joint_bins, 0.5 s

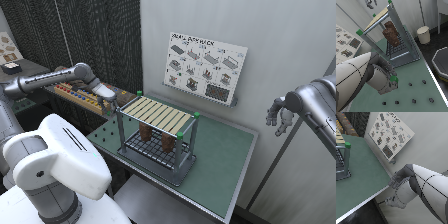R joints 97 88 -62 108 105 -74 19, 606 -331 337, 0 0 -100, 88 47 0, 35, tips 14 25 135, 26 76 136, 7 76 135, -11 44 71. L joints 47 96 -32 115 126 -67 -39, 516 381 148, 1 0 -100, -32 95 0, 12, tips 16 -35 134, 26 -64 135, 6 -62 135, -11 -47 60. Torso joints 661. Base. Camera -1 -262 745, 69 40 -60, 52 -85 4

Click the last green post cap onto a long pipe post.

128 128 128 128 128 128 128 85 128 128 128 128 128 128 128 128 128 128 128 128 182 107 141 128 156 74 139 0 128 128 128 128 128 128 128 128 128 128 128 128 127 128 128 128
